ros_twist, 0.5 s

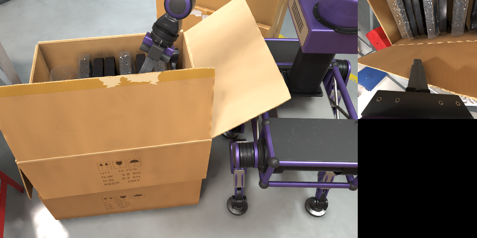R 183 -555 758, 29 -45 -85, 19 89 -40, 0. Camera 815 -443 1416, -61 0 -79, -2 100 1

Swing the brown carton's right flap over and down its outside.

twist: {linear: {x: 0.223, y: 0.037, z: -0.017}, angular: {x: -0.02, y: -0.03, z: 0.02}}
gripper: {position: 0.000}
